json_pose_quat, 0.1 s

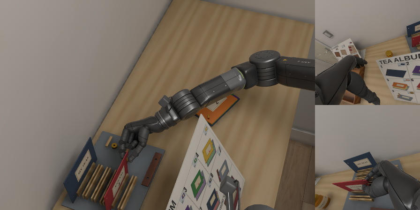R 678 -243 100, 47 76 -45, 81 -58 -13, 3, tips 15 34 124, 16 59 126, 6 43 74, -10 40 66, -21 39 59. L 588 171 318, 0 0 -100, -100 0 0, 96, tips 15 12 123, 21 -106 124, 4 -106 125, -13 -107 122, -28 -104 102. Base. Camera 649 405 1116, -6 -63 -78, -99 13 -2
{"right": {"position": [0.678, -0.243, 0.100], "rotation": [0.288, -0.773, -0.359, -0.437], "gripper": 0.003, "thumb": [0.015, 0.034, 0.124], "index": [0.016, 0.059, 0.126], "middle": [0.006, 0.043, 0.074], "ring": [-0.010, 0.040, 0.066], "little": [-0.021, 0.039, 0.059]}, "left": {"position": [0.588, 0.171, 0.318], "rotation": [0.002, 0.707, -0.707, -0.001], "gripper": 0.096, "thumb": [0.015, 0.012, 0.123], "index": [0.021, -0.106, 0.124], "middle": [0.004, -0.106, 0.125], "ring": [-0.013, -0.107, 0.122], "little": [-0.028, -0.104, 0.102]}, "base": [0.000, 0.000, 0.000]}

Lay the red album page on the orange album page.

{"right": {"position": [0.681, -0.237, 0.097], "rotation": [0.284, -0.773, -0.360, -0.438], "thumb": [0.016, 0.033, 0.124], "index": [0.015, 0.059, 0.126]}}
